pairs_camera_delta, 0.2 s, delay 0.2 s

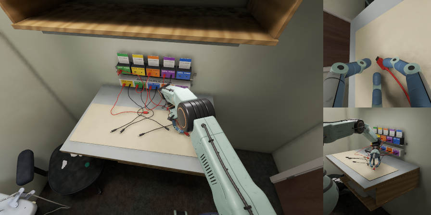R 142 129 794, 47 88 11, -40 9 91, 27, tips 0 -22 146, 19 11 147, -19 11 147. Base. Head 8 50. Camera 1554, 0 -64 -77

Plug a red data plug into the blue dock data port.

position x=+4 y=+16 z=+10 rotation rx=-0.5 ry=+0.3 rz=-0.2 thumb thumb_x=+0 thumb_y=+0 thumb_z=+0 index index_x=+0 index_y=+0 index_z=+0 middle middle_x=+0 middle_y=+0 middle_z=+0 | base forward=+0 left=+0 turn_left=+0.0
